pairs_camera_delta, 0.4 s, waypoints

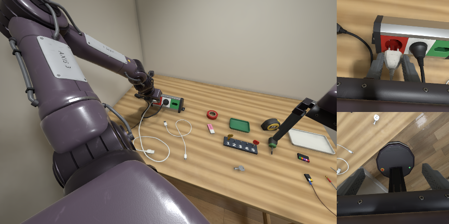R 259 79 235, 0 71 70, 59 57 -57, 110. L -78 -70 785, 16 27 95, 95 23 -23, 34. Camera 584, 0 -71 -71

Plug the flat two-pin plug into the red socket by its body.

R: position x=+0 y=+0 z=+1 rotation rx=-0.1 ry=-0.1 rz=+0.0 | L: position x=+6 y=-4 z=+19 rotation rx=+0.4 ry=-1.4 rz=-0.5 grip=-33
